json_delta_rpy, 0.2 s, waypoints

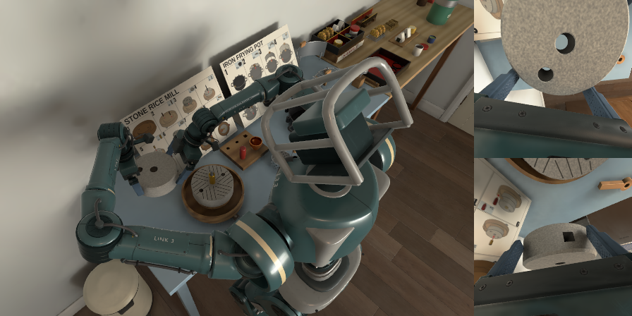R 473 147 180, 19 56 -81, -95 32 0, 110. L 515 265 195, -2 -3 -100, -94 34 1, 110. Base. Camera -101 420 1032, 43 -42 -80, -69 -72 1

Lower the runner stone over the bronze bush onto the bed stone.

{"right": {"position": {"x": -9.4, "y": -18.7, "z": 39.6}, "rotation": {"roll": 3.1, "pitch": -1.2, "yaw": 8.0}, "grip": 0.99}, "left": {"position": {"x": -31.8, "y": -36.9, "z": 34.0}, "rotation": {"roll": -2.5, "pitch": 0.5, "yaw": 8.0}}}
